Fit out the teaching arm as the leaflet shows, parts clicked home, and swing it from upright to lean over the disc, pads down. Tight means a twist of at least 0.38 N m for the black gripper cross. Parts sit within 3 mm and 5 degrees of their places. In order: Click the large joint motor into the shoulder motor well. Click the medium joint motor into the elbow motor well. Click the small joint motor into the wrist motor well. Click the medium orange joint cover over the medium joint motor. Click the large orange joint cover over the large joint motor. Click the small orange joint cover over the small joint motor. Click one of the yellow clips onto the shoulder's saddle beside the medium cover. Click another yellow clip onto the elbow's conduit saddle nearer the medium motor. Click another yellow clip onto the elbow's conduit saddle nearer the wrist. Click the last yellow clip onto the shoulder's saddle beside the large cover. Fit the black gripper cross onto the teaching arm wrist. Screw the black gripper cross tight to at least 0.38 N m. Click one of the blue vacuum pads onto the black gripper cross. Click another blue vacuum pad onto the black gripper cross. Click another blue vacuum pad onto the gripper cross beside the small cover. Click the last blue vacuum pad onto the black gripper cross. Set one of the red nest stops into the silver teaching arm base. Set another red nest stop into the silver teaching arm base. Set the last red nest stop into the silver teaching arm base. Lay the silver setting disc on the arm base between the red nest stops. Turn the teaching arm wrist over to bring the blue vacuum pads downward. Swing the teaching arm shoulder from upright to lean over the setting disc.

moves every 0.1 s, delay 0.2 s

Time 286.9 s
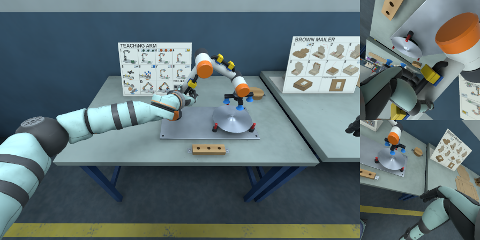C546 R587556290481594472553534578081t513490603i518589604m503590605e616502216 L507587375501498600416445500030t513486604i517443605m503444604e424565298 E500536

L504501500500500507500
L500498500500499503500i500528488m501517494
hold
hold
hold
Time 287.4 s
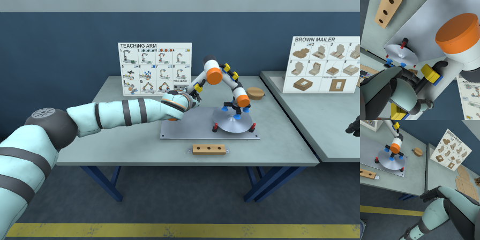C546 R587556290481594472553534578081t513490603i518589604m503590605e616502216 L510590375500499600426433499030t514485604i517442605m503442604e430561300 E500536

Lt503476494i499515495m501508497
L498498500500500498500t499500500i499500500m500500501
L498498499t500501500i500499500m500499500
L498497499t500501500i500498500m500499500
L498497498501500499500t501501499i500498500m500498499
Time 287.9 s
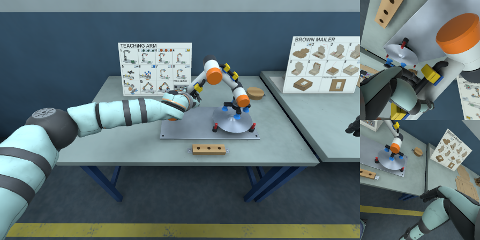C546 R587556290481594472553534578081t513490603i518589604m503590605e616502216 L510590375500499600425433500033t513487605i517441605m503441605e429561300 E500536

L498497498501500498500t501502500i500498500m500498500
L498497498t500506499i500492500m500492500
L498497497500500499500t499509500i501484500m500485500
L498498495t499507500i501487500m500486500
L499498492500500499500t499503500i500495500m500494500
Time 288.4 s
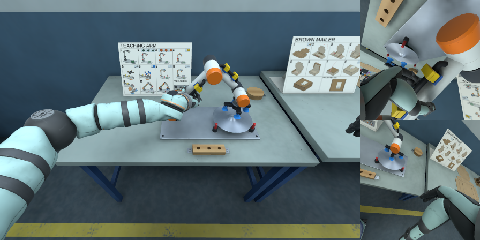C546 R587556290481594472553534578081t513490603i518589604m503590605e616502216 L510589374500499600424435499044t514491604i517434605m503434605e429562299 E500536

L499498484i500501500
L499498476t500499500m501502500
L499498473
L499498472t500502500i500498500m500498500
L499493470t500508500i500492500m500492500
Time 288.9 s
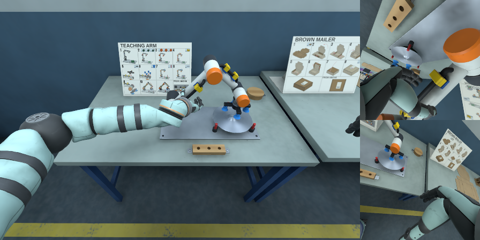C546 R587556290481594472553534578081t513490603i518589604m503590605e616502216 L510589366500499600423436499057t513495604i518426605m503426605e426564298 E500536

L499487469t500513500i500487500m500487501e494497499
L499485469t500513499i500488499m500487500e495495500
L499485470
L499490482
L499496494
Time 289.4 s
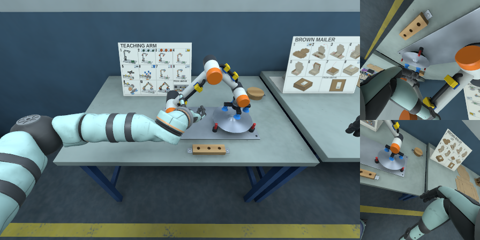C546 R587556290481594472553534578081t513490603i518589604m503590605e616502216 L510584349500499600423436499081t513509604i518412605m504412606e421564297 E500536

hold
hold
hold
hold
hold
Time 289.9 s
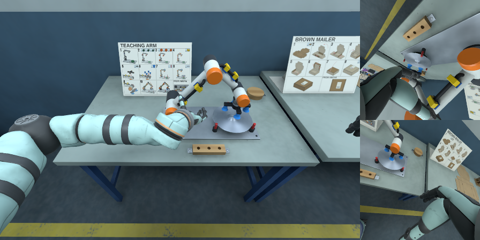C546 R587556290481594472553534578081t513490603i518589604m503590605e616502216 L510583347500499600423436499081t513511603i518411604m503410605e421564297 E500536

hold
hold
hold
hold
hold
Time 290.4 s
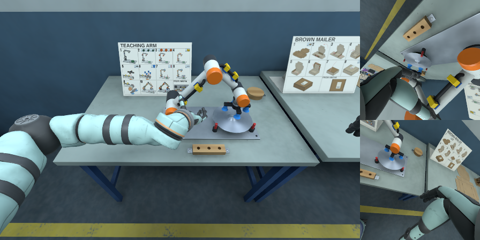C546 R587556290481594472553534578081t513490603i518589604m503590605e616502216 L510583347500499600423436499081t513511603i518411604m503410605e421564297 E500536

done
